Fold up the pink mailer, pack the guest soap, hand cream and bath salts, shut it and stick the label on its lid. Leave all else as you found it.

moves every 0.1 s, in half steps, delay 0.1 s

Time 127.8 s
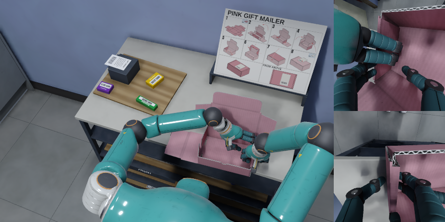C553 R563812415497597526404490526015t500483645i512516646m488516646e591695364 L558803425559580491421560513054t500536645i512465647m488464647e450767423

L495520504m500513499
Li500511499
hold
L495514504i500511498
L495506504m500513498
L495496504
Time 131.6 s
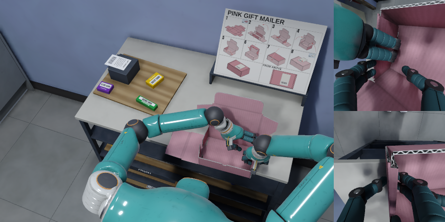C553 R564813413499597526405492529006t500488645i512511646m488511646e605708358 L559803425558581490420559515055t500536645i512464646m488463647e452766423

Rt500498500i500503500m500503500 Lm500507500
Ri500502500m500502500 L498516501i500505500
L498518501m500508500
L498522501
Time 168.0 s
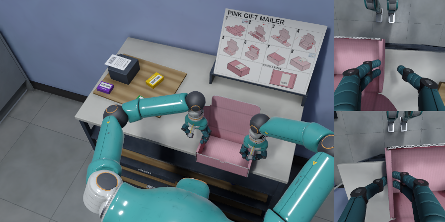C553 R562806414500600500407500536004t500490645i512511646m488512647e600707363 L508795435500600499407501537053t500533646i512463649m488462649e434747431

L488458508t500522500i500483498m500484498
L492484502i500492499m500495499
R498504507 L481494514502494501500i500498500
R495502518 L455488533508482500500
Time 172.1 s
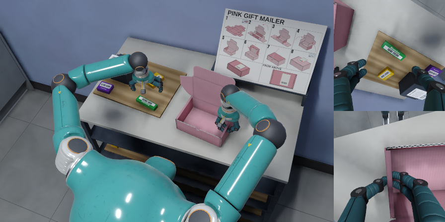C553 R540805449500600500414500552003t500491645i512511646m488511647e560716383 L457782492501597526400500503100t500559646i512442647m488442646e385736460

B500504498
hold
hold
hold
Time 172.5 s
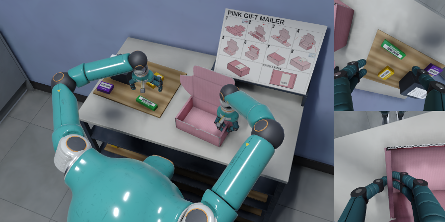C553 R540805449500600500415500552003t500491645i512511646m488511647e559716383 L457782492501597526400500503100t500559646i512442647m488442646e384736461

hold
hold
Rt500517491i500487495m500486494 L502514537500520500500t500496499i500504500m500505500
Rt500506497i500495498m500495498 L507526574500540500500t500495499i500510500m500506500
Rt500499500i500501500m500501500 L508534590498546501500i500505500m500506500
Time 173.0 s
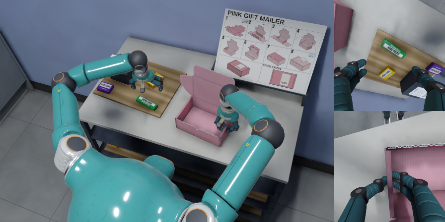C553 R540805448500600500415500552004t500490645i512511646m488512647e559716383 L457784498503597526401500513095t500557646i512444647m488444646e385738461

Rt500498500i500502500m500502500 L508532590498546501500t500498500i500505500m500506500
Rt500497500i500503500m500503500 L507532588500546500500t500499500i500504500m500505500
R500492500t500497500i500504500m500504500 L507530588501546497500t500498500
R500452496t500487500i500512500m500511500 L507530588502544499500t500496500i500502500
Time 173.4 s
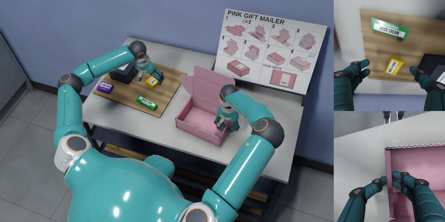C553 R540805449500600500415500552010t500487645i512514647m488514647e559715383 L459791517511597521411500546086t500554645i512451646m488451646e393741463

R500412491501500502500i500510500 L509528582500542500500t500498500
R508416474511504510500 L506516550500528500500t500497500i500503500m500504500
R517446456526508521500 L502506517i500501500m500501500
R521468448535508527500 Li500499500
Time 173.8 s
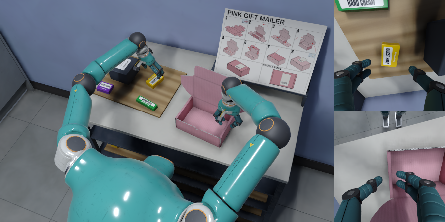C553 R541790445495600506416493553032t500475645i512524647m488524647e568705370 L460796531516597517426501567080t500551645i512453646m488453646e403743464

R522480445537508531500t500499500 Li500499500
R522488445537510531500
R522490445538510533500
R520488446538510533500
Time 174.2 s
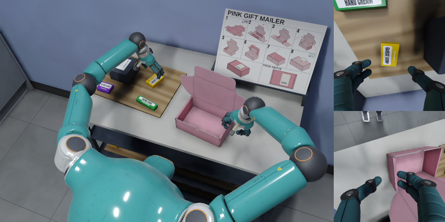C553 R545785434475590535425459552033t500474645i512525647m488525647e583708342 L460796531516597518426500567080t500550645i512452647m488453646e402743464

R521488443539510530500 L500500500
R520488444539510530500
R521490448537508531500
R520492455534508528500
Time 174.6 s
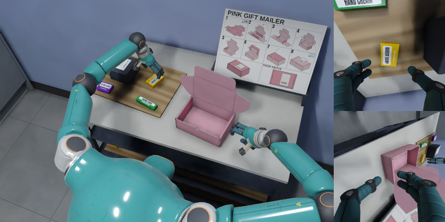C553 R550781422460568561442429541034t500474645i512525647m488525647e588716314 L460796531516597518426500567080t500550645i512452647m488453646e402743464

R517492461528508522500
R512492465525506519500e492524437
R508496480517504512500
hold
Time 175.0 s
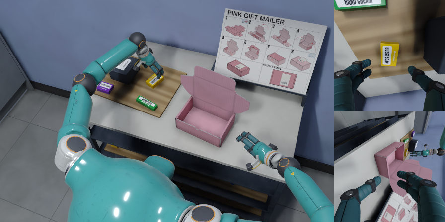C553 R554779414455547576457414528034t500474645i512525647m488525647e586722301 L460796531516597518426500567080t500550645i512452647m488453646e402743464

R498498501
hold
hold
R500500500
L500518500t500492500i500508500m500508500
